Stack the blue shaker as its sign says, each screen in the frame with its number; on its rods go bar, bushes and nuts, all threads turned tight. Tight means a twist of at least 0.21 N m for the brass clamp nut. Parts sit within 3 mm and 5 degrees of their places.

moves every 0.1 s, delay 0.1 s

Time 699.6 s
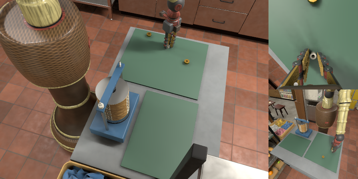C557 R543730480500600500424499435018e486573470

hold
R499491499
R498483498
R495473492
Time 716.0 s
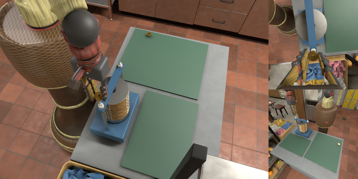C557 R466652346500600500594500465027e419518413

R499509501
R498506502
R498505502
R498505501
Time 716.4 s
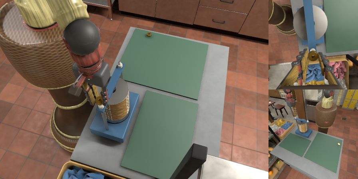C557 R466657345500600500594500465027e420520411

hold
hold
hold
hold
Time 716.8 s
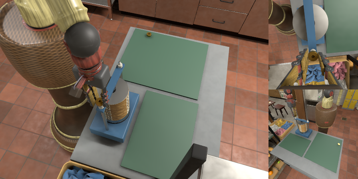C557 R466659345500600500594500465027e421520410

hold
R499500501500486500500
R499501501500472500500
R499502501500466500500
R499502501500466500500
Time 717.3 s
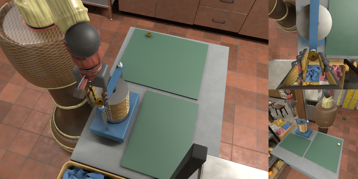C557 R466659345500600500599500483027e421521410

R498502501500466500500
R499501501500468500500
R499501501500479500500
R498501501
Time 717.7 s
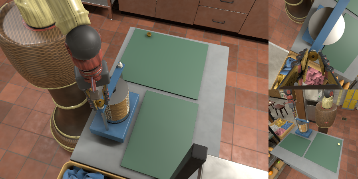C557 R466661345500600501594500535027e422522409

R498500501
hold
hold
R498500501499525500500
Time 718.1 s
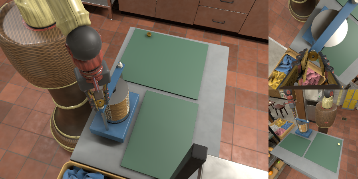C557 R466661345500600501593500538027e422522409

R498500501499550500500
R498500501500562500500
R498500501500563500500
R498500501500564500500
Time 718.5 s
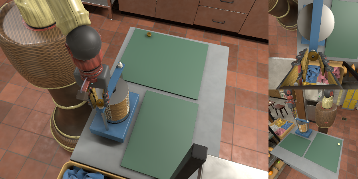C557 R466661345500600500596500473027e422522409

R498500501500564500500
R498500501500564500500
R498500501500564500500
R498500501500564499500
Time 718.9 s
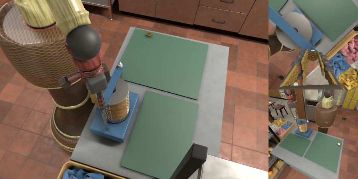C557 R466661345500600500539500408027e422522409

R498500501500564500500
R498500502500563500500
R499500502500563500500
R499500502500564500500
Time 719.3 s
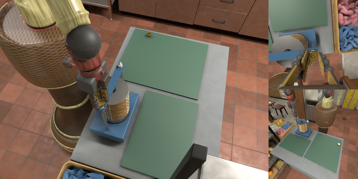C557 R466661345500600500452500412027e422522409

R499500502500564500500
R499500501500564500500
R499500501500564500500
R499500501500564500500
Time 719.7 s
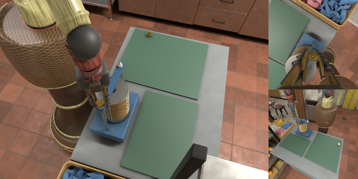C557 R466661345500600500400500494027e422522409

R499500501500563500500
R499500501500563500500
R499500501500564500500
R499500501500564500500
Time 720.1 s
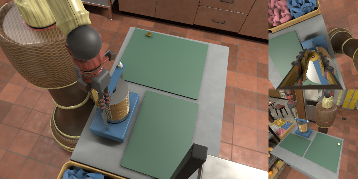C557 R466661346500600500433499574027e422522409

R499500501500564500500
R499500501500564500500
R499500500500564500500
R499500500500564500500
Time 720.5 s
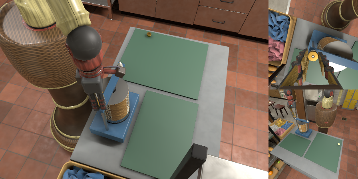C557 R466661345500600500505500600027e422522409

R498500500500559500500
R498500501500539500500
hold
hold
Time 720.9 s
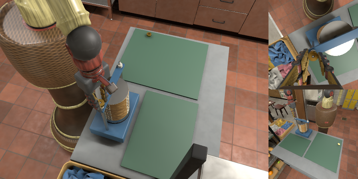C557 R466661345500600500566500575027e422522409

hold
R498500501500501500510
hold
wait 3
R499499501
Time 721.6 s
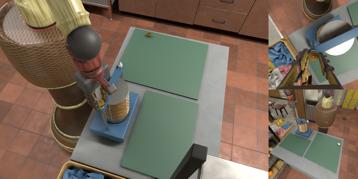C557 R466662345500600501567500575032e422522409

hold
hold
R498498501500486500500
R498498501500463500500
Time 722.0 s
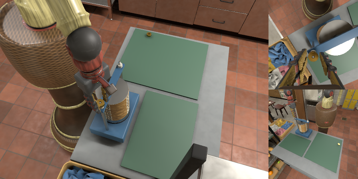C557 R466662345500600501566500575038e422522409

R498498500500445500500
R498498500500438500500
R498498501500437500500
R498498501500438499500
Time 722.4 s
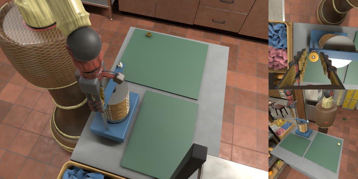C557 R466662345499600501505500600038e422522409

R499498501500438499500
R499499501500438500500
R499499501499437500500
R499499501500437500500
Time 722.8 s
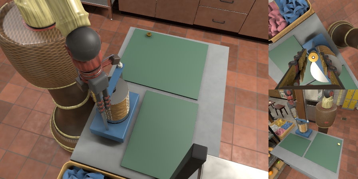C557 R466662345500600500426500567038e422522409

R498498501500438500500
R498498501500438500500
R498498501500438500500
R499498501500437500500
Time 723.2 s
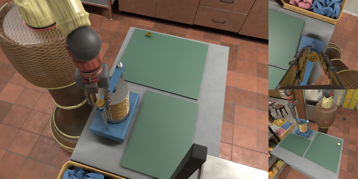C557 R466662345500600500404500473038e422522409

R499498501500437500500
R499498501499438500500
R499499501499438500500
R499498501500437500500
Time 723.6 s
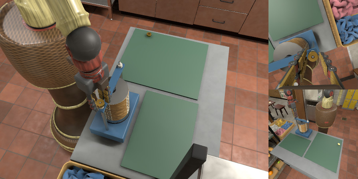C557 R466662345500600500461500408038e422522409

R498498501500437500500
R498498501500438500500
R498499501500438500500
R499498501500438500500
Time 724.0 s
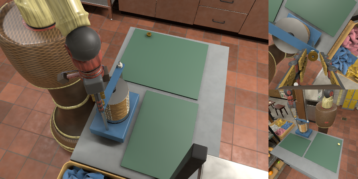C557 R466662345500600500548500412038e422522409

R499498501499437500500
R499498501499437500500
R499499502500438500500
R499498501500438500500
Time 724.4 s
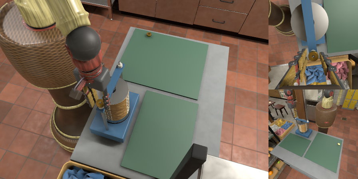C557 R466662345500600500596500472038e422522409

R499498501500451500462
R498498501500475500500
R498499501500493500500
hold
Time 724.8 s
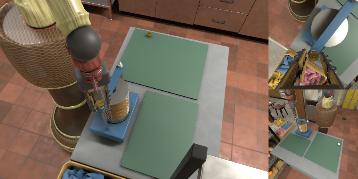C557 R466662345500600500593500537038e422522409

hold
R499498501
hold
hold
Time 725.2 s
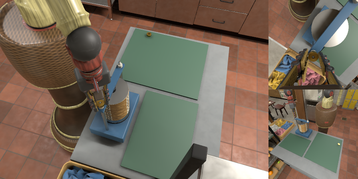C557 R466662345500600500593500538028e422522409

hold
hold
R497498501500513500500
R497498501500537500500
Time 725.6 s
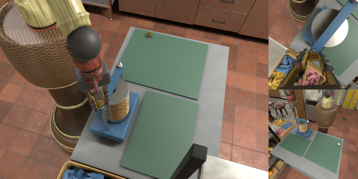C557 R466662345500600500593500538027e422522409

R497498501500556500500
R497498501500562500500
R498498501500563500500
R498498501500563500500
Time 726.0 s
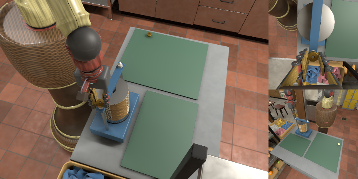C557 R466662345500600500596500473027e422522409

R498498501500563500500
R498498501500563500500
R498498501500564500500
R498498501500564500500
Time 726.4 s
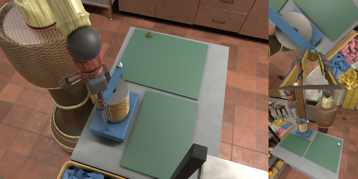C557 R466662345500600500528500404027e422522409

R498498501500563500500
R498498501500562500500
R498498501500562500500
R498498501500563500500
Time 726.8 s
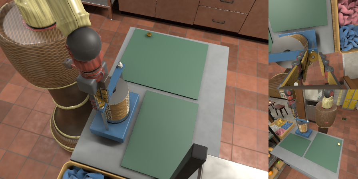C557 R466662345500600500451500413027e422522409

R498498500500563500500
R498498500500563500500
R498498500499562500500
R498498500499562500500
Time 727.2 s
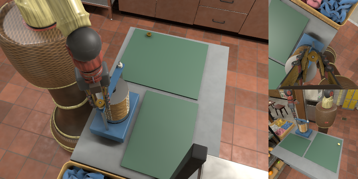C557 R466662345500600500401500484027e422522409

R498498500500563500500
R498498500500563500500
R498498500499563500500
R498498500499562500500
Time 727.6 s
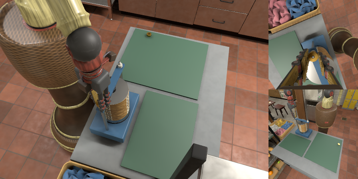C557 R466662345500600501426499567027e422522409

R498498500500562500500
R498498500500563500500
R498498500500563500500
R498498500500562500500
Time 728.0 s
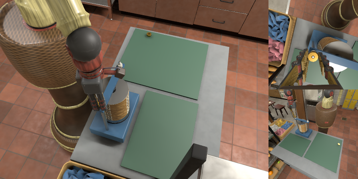C557 R466662345500600501517499599027e422522409

R497498500500549500500
R497498500500526500500
hold
hold
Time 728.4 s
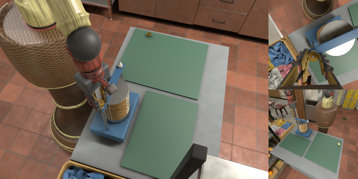C557 R466662345500600500566500575027e422522409

hold
R497498500500499500511
hold
hold
hold
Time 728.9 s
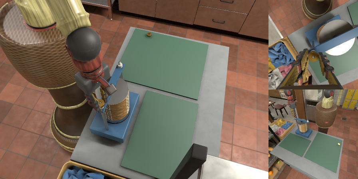C557 R466662345500600500567500574031e422522409

hold
hold
R500498502500487500500
R500498502500463500500
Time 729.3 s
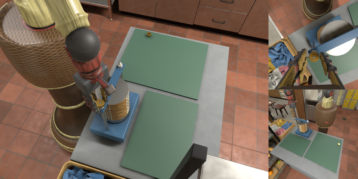C557 R466662345500600500566500575038e422522409

R499498501500445500500
R498498501499438500500
R498498501499437500500
R498499501500437500500
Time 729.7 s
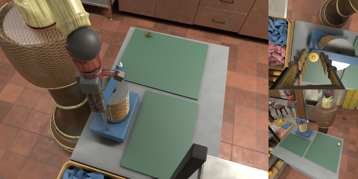C557 R466662345500600500483500599038e422522409

R499499501500438500500
R499498501500438500500
R499498501500438500500
R498498501500437500500
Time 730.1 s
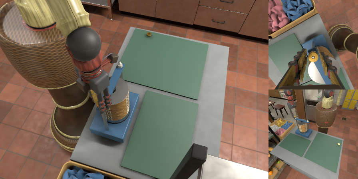C557 R466662345500600500419500558038e422522409

R498498501500437500500
R499498501500438500500
R499498501500438500500
R499499501500437500500
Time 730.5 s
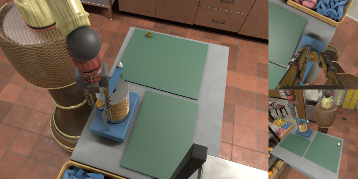C557 R466662345500600500404500473038e422522409

R498499501499437500500
R498499501499438500500
R499498501500438500500
R499498501500438500500
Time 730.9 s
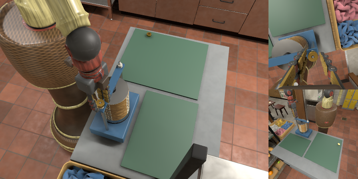C557 R466662345500600500461500408038e422522409

R499498500500437500500
R498498501499437500500
R499498501499438500500
R499498502500438500500
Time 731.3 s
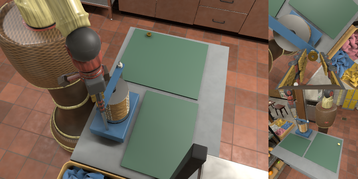C557 R466662345500600500548500412038e422522409

R499498501500438500500
R499499501500437500500
R498499501500437500500
R498498501500438500500
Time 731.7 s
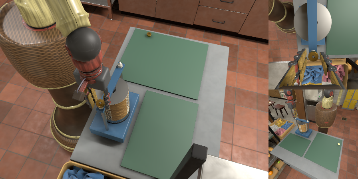C557 R466662345500600500599500483038e422522409

R499498501499451500462
R499498501499475500500
R498498501500493500500
R498498501
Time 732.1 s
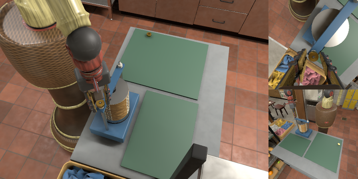C557 R466662345500600500593500538038e422522409

hold
hold
hold
hold
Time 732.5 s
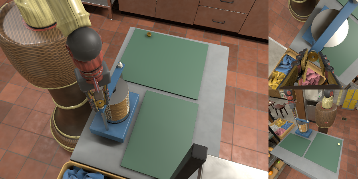C557 R466662345500600500593500538028e422522409

hold
hold
R498498500500513500500
R498498500500537500500
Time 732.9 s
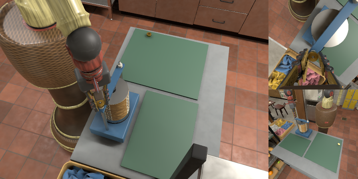C557 R466662345500600500595500532027e422522409

R498498500500556500500
R498498500500562500500
R498498501500563500500
R498498501500563500500
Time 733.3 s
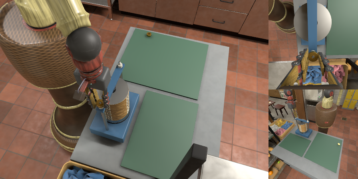C557 R466662345500600500593500462027e422522409

R498498501500563500500
R498498501500563500500
R498498501500564500500
R498498501500563500500
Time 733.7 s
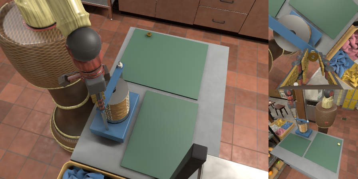C557 R466662345500600500528500404027e422522409

R498498501500562500500
R498498501500562500500
R498498501500563500500
R498498501500563500500
